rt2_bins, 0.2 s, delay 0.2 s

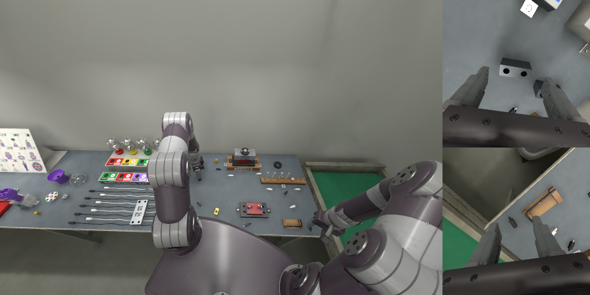R 326 -300 131, 0 1 -100, 18 98 1, 50. L 406 360 79, 0 0 -100, 75 66 0, 84. Base. Camera 14 31 869, 60 26 -76, 39 -92 0

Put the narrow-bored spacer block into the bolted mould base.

0 128 128 128 128 128 128 118 128 127 112 128 128 128 61 128 128 128
